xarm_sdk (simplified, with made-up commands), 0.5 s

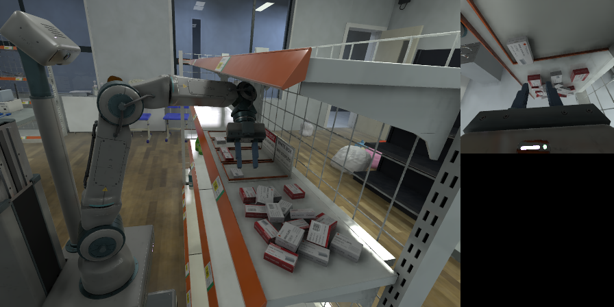R 475 -19 1019, -6 -65 -76, 100 -9 0, 35. Base. Camera 291 -561 1280, 22 90 -38, 98 -21 5
arm.set_servo_cartesian([475.0, -19.4, 1018.6, -180.0, 40.5, 84.9])
arm.set_gripper_position(271)
base.move(0.0, 0.0, 0.0)

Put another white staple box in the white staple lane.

arm.set_servo_cartesian([488.5, -159.1, 1030.2, -181.0, 43.8, 80.0])
